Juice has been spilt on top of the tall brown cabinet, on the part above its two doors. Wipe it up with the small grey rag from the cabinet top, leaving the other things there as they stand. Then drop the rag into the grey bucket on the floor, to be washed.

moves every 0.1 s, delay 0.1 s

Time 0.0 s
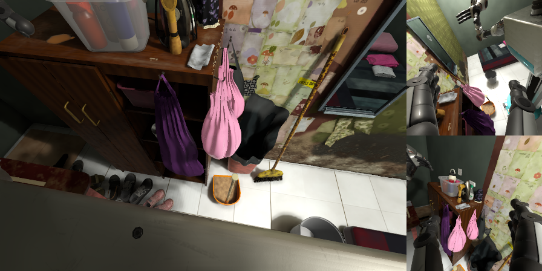C558 R576512298445515582577472557126t500425645i523574647m500574647r477574647e647575260 L446518326592535485470541414126t500576645i523426647m500426647r477426647e368573308

hold
B505500506
B517500521
B530500536
B535499542
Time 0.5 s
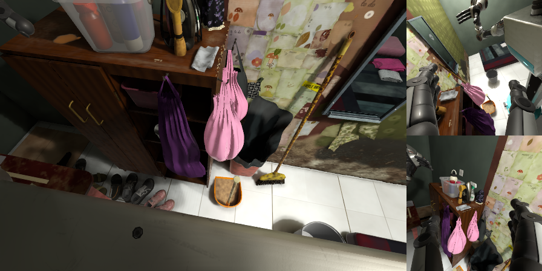C557 R576511298445514582577472557126t500425645i523574647m500574647r477574647e647576262 L446517326592535485470542414126t500576645i523426647m500426647r477426647e368573311

B530498536
B516498519
hold
hold
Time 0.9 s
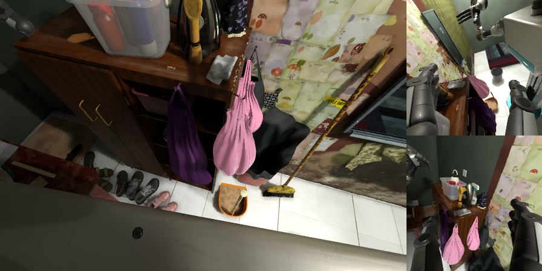C558 R576512298445516582577473557126t500425645i523574647m500574647r477574647e647575257 L446518326592535484470541414126t500576645i523426647m500426647r477426647e368573306

hold
hold
hold
hold
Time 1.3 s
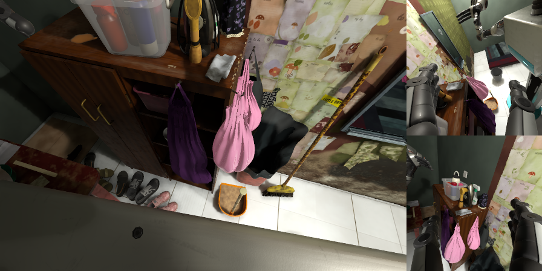C558 R576512298445515582577472557126t500425645i523574647m500574647r477574647e647575259 L446518326592535485470541414126t500576645i523426647m500426647r477426647e369573308

hold
hold
hold
Lt500497501i500502500m500502500r500502500
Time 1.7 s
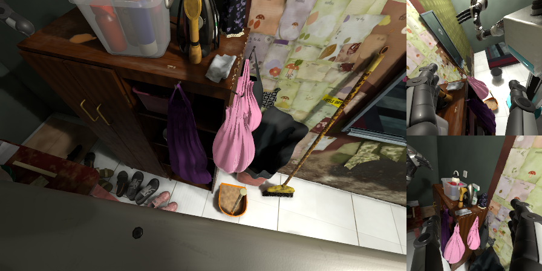C558 R576511298445515582577472557126t500425645i523574647m500574647r477574647e647575261 L446518326592535485470542414126t500576645i523426647m500426647r477426647e368573309

Lt500501498i500505501m500505501r500505501
Lt500495501i500512503m500512503r500518505
Lt500494501i500513503m500513503r500518504
Lt500492503i500512503m500512503r500518504
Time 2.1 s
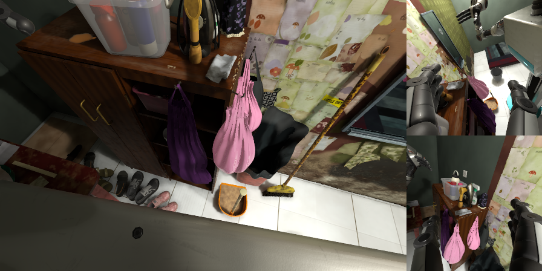C558 R576512298445515582577472557126t500425645i523574647m500574647r477574647e647575260 L446518326592535485470541414118t500572645i523436649m500436649r477440650e368573308

Lt500492502i500509501m500509501r500518502
Lt500492501i500507500m500507500r500518501
Lt500494501i500506500m500506500r500518501
Lt500493500i500506499m500506499r500518499
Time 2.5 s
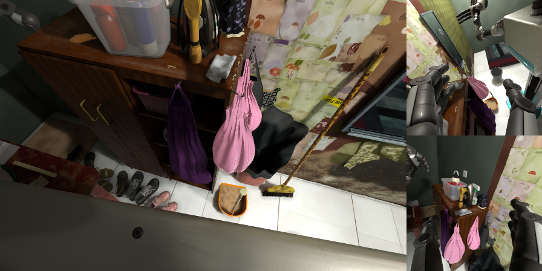C558 R576512298445515582577472557126t500425645i523574647m500574647r477574647e647575260 L446518326592535485470541414100t500564647i523446650m500446650r477461652e368573308

Lt500492500i500506499m500506499r500518498
Lt500491500i500506499m500506499r500518497
Lt500490500i500506499m500506499r500517496
L501501501t500489499i500506499m500506499r500517495
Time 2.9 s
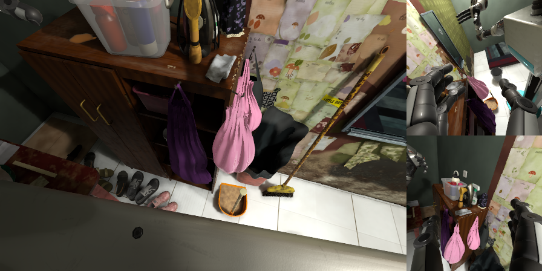C558 R576512298445515582577472557126t500425645i523574647m500574647r477574647e647575260 L446518326592535485470541414084t500555647i523454649m500454649r477482650e368573308

L505504503498496501500t500489498i500505498m500505498r500516494
L511507506496492502500t500489497i500505498m500505498r500516493
L516510508495488504500t500493498r500515492
L520512509494486505500t500496499r500515492
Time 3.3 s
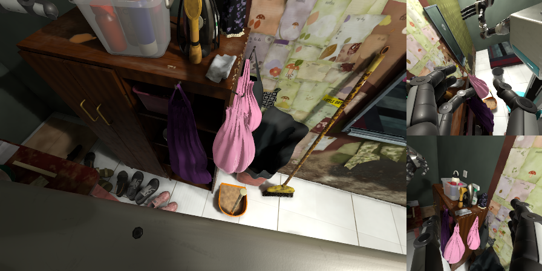C558 R576512298445515582577472557126t500425645i523574647m500574647r477574647e647575260 L451521328592538493478536409065t500543645i523460647m500460647r477501642e367572307

L522513510493485505500r500514491
L523514511493484504500r500512491
L524515512493483504500r500508492
L524514512493483505500r500505494
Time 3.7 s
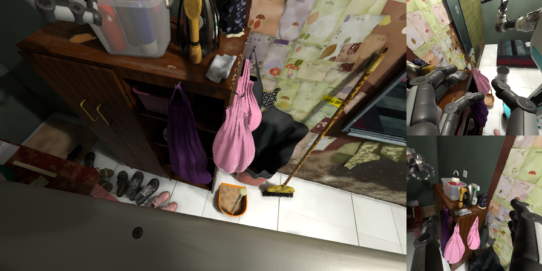C558 R576512298445515582577472557126t500425645i523574647m500574647r477574647e647575260 L461527333589544510498525403063t500542645i523461647m500461647r477516631e365569306

L525514512493484505500r500503494
L525515511493484505500r500503494
L526515511493484505500r500502495
L526515512493483505500r500502494
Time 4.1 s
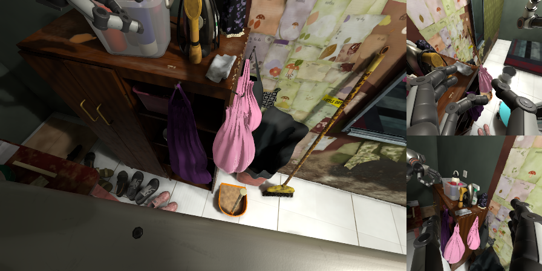C558 R576512298445515582577472557126t500425645i523574647m500574647r477574647e647575260 L472534339581553525520515403063t500541645i523461647m500461647r477520624e368563311

L526516512493483505500r500502494
L526516512493484505500r500502494
L527516511493484505500r500502494
L528516511493484505500r500501494
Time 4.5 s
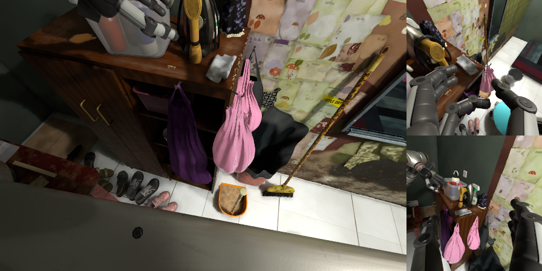C558 R576512298445515582577472557126t500425645i523574647m500574647r477574647e647575260 L483541344569562537542507410063t500541645i523461646m500461646r477522617e378557321

L528516512493484505500r500501495
L528517512493484505500r500500495
L528518512493483505500r500500495
L528519512493483505500r500500495
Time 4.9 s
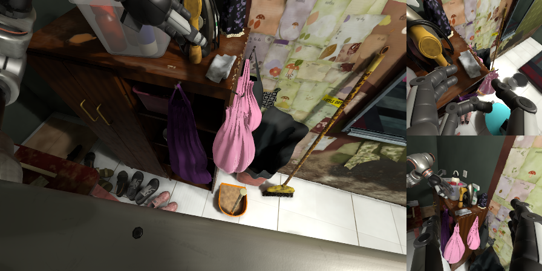C558 R576512298445515582577472557126t500425645i523574647m500574647r477574647e647575260 L495549349554571545563501422063t500541645i523461646m500461646r477523610e394552332

L527520513493484505500r500500495
L526522513493485505500r500500495
L525526514493484505500r500500495
L524528516493484505500r500500495
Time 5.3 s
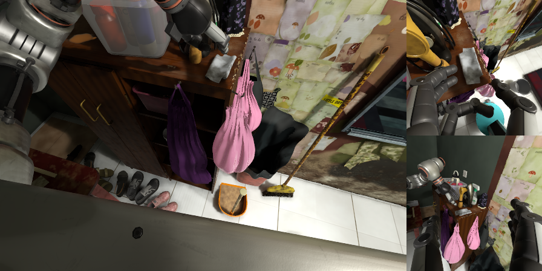C558 R576512298445515582577472557126t500425645i523574647m500574647r477574647e647575260 L506559356537580547580499439063t500541645i523461646m500461646r477523604e411550338

L521530517494485505500r500499495
L517532516495487504500r500499495
L511528513496490503500
L506521510497493502500
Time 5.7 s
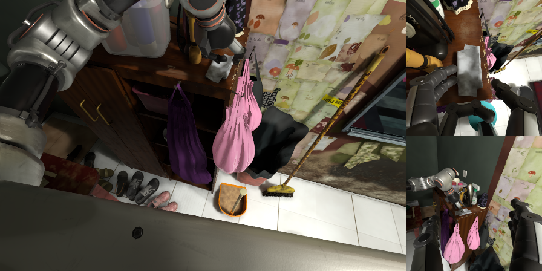C558 R576512298445515582577472557126t500425645i523574647m500574647r477574647e647575260 L513572362522586546590500456063t500541645i523461646m500461646r477522598e422552341

L502512505
hold
hold
L500499500500500500500
